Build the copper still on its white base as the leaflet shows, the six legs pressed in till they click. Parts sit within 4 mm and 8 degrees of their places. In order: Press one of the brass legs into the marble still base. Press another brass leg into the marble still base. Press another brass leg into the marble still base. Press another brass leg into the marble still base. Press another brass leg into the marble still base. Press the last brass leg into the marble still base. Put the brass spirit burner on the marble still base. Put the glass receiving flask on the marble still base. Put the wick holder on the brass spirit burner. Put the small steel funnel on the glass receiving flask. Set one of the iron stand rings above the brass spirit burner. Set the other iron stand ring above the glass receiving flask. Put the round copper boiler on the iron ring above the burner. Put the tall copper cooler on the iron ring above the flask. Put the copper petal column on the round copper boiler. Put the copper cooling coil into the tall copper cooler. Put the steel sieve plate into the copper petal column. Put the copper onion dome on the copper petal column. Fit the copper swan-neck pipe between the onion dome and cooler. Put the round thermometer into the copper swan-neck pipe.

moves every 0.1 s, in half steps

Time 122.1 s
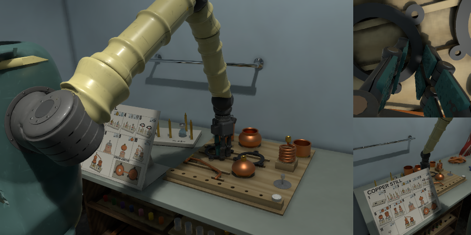C520 R539650550500600500546500411021e509492490

R496474504500498500500
R488446513500494500500
R470426530500484500500
R453420546500476500500
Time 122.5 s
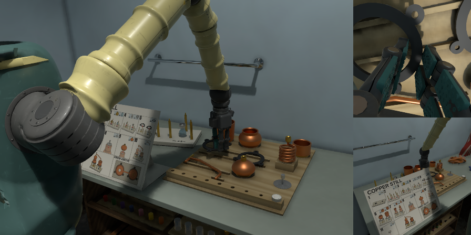C520 R537640553500600500551500414021e506486488

R442422558500470500500
R440428559500468500500
R439432561500468500500e473476497
R436438564501468501500
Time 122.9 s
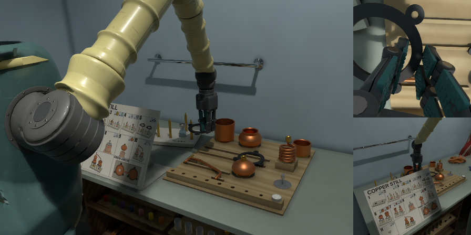C520 R525626564501600499568499426021e497479488

R432458568501466501500
R428478573501464501500
R427494574500462500500
R428498573501462501500
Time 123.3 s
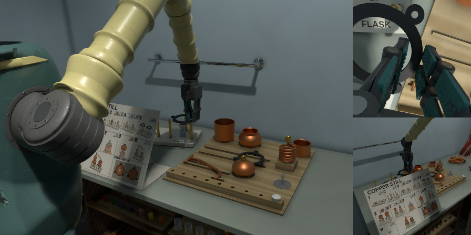C520 R508618581501600499587499450021e491481493

R430498571501464501500
R430498571501464501500
R427500571501462501500
R427500571501462501500e482540538
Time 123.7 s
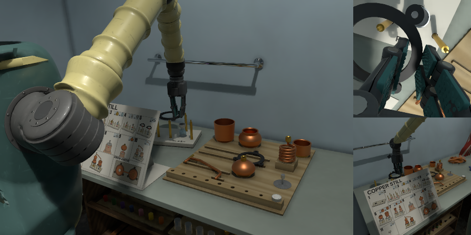C520 R492618597500600499597500477021e486488501

R428498573501462501500e479542538
R428498573501462501500e475544539
R427500571501464499500e472548539
R429502568503466500500e471548538
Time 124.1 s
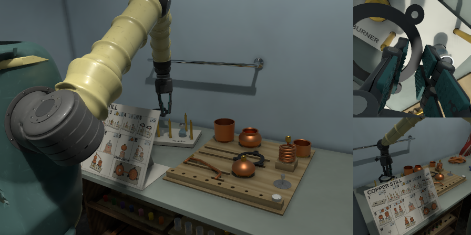C520 R478618611500600499600500502021e480498510

R443512554501472501500
R462518539501480501500
R481512518501488501500
R495504506
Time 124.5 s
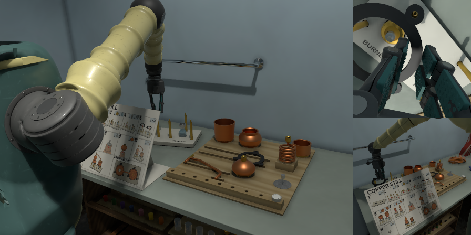C520 R467621621500600500598500521021e475506516

hold
hold
hold
R500500497500502500500
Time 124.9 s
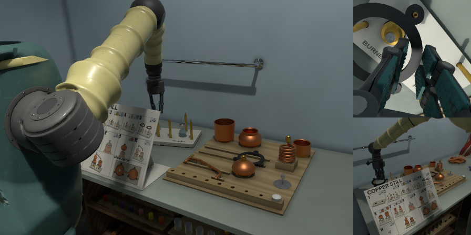C520 R467621622500600500598500522021e476506516

R500502497500504500500
R500506497
R499510499
R500510500
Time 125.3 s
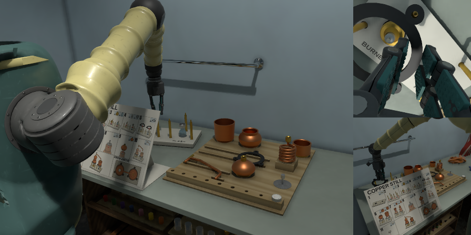C520 R467623621500600500598500520021e475507516

R500508500
R499510499
R499510499
R500510500
